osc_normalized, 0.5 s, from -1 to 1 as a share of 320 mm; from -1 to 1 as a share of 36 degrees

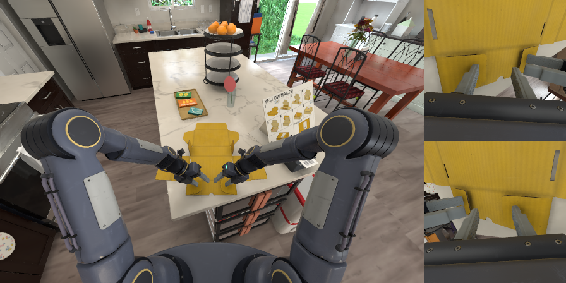R 417 -44 39, 0 57 -82, 0 -82 -57, 54. L 417 49 40, 1 -57 -82, 0 -82 57, 54. Base. Head 0 46. Camera 52 0 683, 70 0 -72, 0 -100 0

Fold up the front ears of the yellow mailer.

[0.004, -0.014, 0.114, -0.265, -0.005, -0.001, 0.00, 0.006, 0.013, 0.113, 0.272, 0.007, 0.000, 0.01, 0.000, 0.000, 0.000, 0.000, 0.000]
